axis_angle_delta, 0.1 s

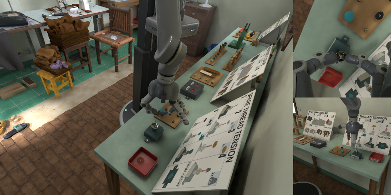R 480 -388 103, 0 1 -100, 66 75 0, 16, tips 0 -23 158, 30 105 171, 0 17 161, -30 110 169. Camera 825 -748 603, -59 48 -65, 58 81 8

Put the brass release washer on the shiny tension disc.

position: 1.2 -2.0 0.3; rotation: -0.23 0.03 0.97 0.3; gripper: 0.1; thumb: 0.0 0.3 -0.1; index: 0.0 0.0 0.0; middle: 0.0 -0.5 -0.2; ring: 0.0 0.0 0.0
